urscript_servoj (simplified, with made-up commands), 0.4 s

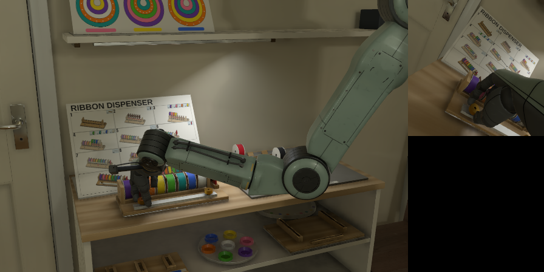R joints -42 21 82 -44 -82 64, 630 295 43, 19 -9 -98, 89 -41 20, 0, tips 4 42 148, 34 68 150, 8 53 84, -13 50 76. Torso joints 672. Base. Camera -320 851 542, 74 -61 -28, -64 -77 0
servoj([-0.7279, 0.3682, 1.4351, -0.7721, -1.4321, 1.1243])
rq_move(255)
set_thumb([0.004, 0.042, 0.148])
set_index([0.034, 0.068, 0.150])
set_middle([0.008, 0.053, 0.084])
set_ring([-0.013, 0.050, 0.076])
set_torso([0.672])
set_base([0.000, 0.000, 0.0000])

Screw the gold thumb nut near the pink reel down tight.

servoj([-0.7275, 0.3688, 1.4340, -0.7723, -1.4310, 1.1253])
set_thumb([0.019, 0.048, 0.147])
set_index([0.027, 0.063, 0.147])
set_base([0.000, 0.000, -0.0007])
